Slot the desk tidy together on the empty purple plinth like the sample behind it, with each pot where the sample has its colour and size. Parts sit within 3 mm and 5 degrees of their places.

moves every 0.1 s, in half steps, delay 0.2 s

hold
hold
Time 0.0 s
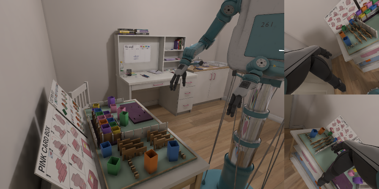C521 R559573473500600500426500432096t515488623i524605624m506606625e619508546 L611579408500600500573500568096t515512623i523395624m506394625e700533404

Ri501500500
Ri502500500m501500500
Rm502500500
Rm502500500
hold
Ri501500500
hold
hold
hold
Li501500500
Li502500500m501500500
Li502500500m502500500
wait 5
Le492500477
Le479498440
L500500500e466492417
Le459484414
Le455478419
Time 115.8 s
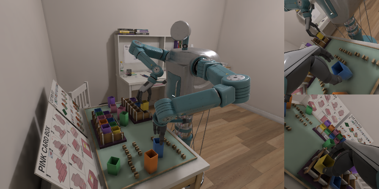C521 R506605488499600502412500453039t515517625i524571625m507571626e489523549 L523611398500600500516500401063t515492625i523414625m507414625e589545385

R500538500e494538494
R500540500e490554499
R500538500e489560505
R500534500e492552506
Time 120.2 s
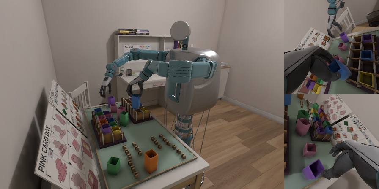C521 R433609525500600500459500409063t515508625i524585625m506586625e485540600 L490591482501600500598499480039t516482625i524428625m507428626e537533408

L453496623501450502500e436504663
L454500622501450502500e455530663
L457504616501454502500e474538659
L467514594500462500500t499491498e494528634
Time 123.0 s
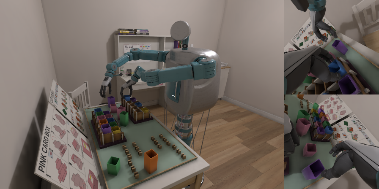C521 R433609525500600500459500409063t515508625i524585625m506586625e485540600 L471613529499600498590502544039t516482624i524428625m507428626e518559471

Lt500498500i500501500m500501500e503510501
Lt500501500i500499500m500499500
Lt500501500i500499500m500499500
L502488499t500502500i500498500m500498500
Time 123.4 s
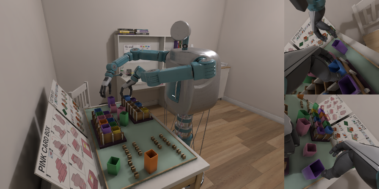C521 R433609525500600500459500409063t515508625i524585625m506586625e485540600 L471613529499600498590501544040t516483625i524427625m507428626e519559472

L501470497t500502500i500497500m500498500
L499444491t500505500i500494500m500493500
R502500499 L500432476500502500500t500509500i500490500m500488500
R511498488 L501450434500508500500t500506500i500491500m500490499
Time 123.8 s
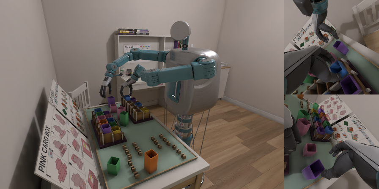C521 R433609525500600500459500409063t515508625i524585625m506586625e485540600 L471609528500600498590501544046t516485625i524424625m507425626e518559471

R523498470 L501476393500514500500m499495499e497486377
R541496446 L501494369500518500500e510492356
R556494429 L502502366502518499500e526496355
R567490417 L503506368502518499500e540500362
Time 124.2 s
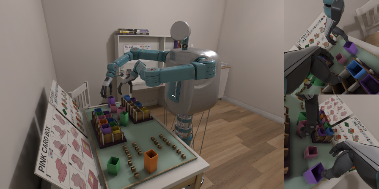C521 R437609521500600500459500409063t515508625i524585625m506586625e485539599 L471600512499600498593502538062t516492625i524415625m507414625e517554456

R573490408 L503508368499518498500e555508369
R575492404 L502510366499518498500
R576496405 L500510367500516500500
R572502413 L500510367500516500500
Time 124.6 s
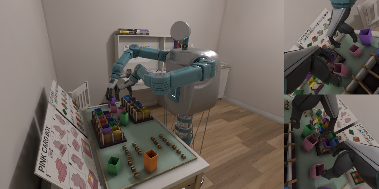C521 R451607503500600501459500409063t515508625i524585625m506586625e483532590 L472602484499600499597501525062t516492625i524415625m506414625e525554427

R563508422 L503512368501518497500
R544520447 L502512366501518497500e588488419
R525524469 L500510367500518500500e585484433
R509518489 L501508369500516500500e581486445
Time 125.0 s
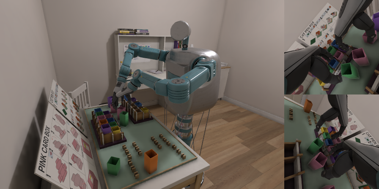C521 R465608486500600501460500409063t515508625i524585625m506586625e482530575 L472604457500600499599500512063t516492625i524415625m506414625e541555405

L501510369500518500500e575488457
L502512366500518500500e565490468
L502512366500518500500e552492477
L501512369500518500500
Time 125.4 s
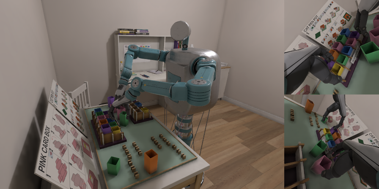C521 R467611483500600500459500409063t515508625i524585625m506586625e482532571 L472606429500600500600500499063t516492625i524415625m506414625e558552393

L501514369500518500500
L501516369500518500500
L502520371498518501500
L501528379497518499500
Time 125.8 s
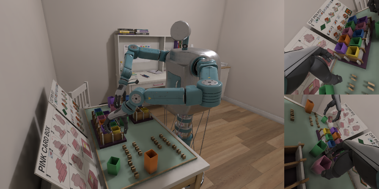C521 R467611483500600500459500409063t515508625i524585625m506586625e482532571 L473609401500600501599500487063t516492625i524415625m506414625e567551389

L500534392499516498500
L500538425500510500500
L503536457498506501500
L502524482
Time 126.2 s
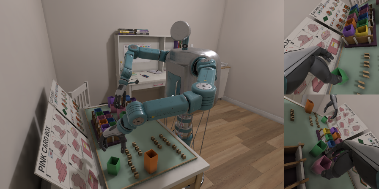C521 R467611483500600500459500409063t515508625i524585625m506586625e482532571 L473615377500600501597500475063t516492625i524415625m506414625e563556392

hold
hold
hold
R502514499t500504500i499495500m500495500
